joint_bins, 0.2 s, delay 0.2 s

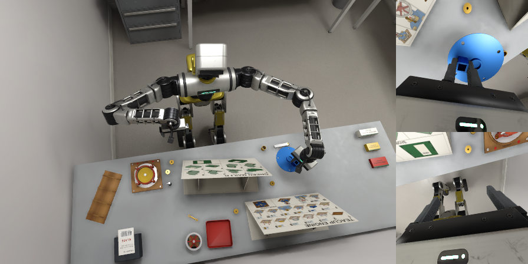R joints 114 59 -81 130 119 -103 76, 290 -200 221, 0 0 -100, -1 -100 0, 110. L joints 106 53 -101 67 98 -96 -46, 522 397 156, 0 0 -100, -87 -49 0, 24. Torso joints 347. Base. Camera 724 -168 1329, -36 7 -93, 16 99 2

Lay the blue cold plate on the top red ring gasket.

128 128 128 128 128 128 128 255 137 121 131 125 133 116 150 1 129 128 128 128
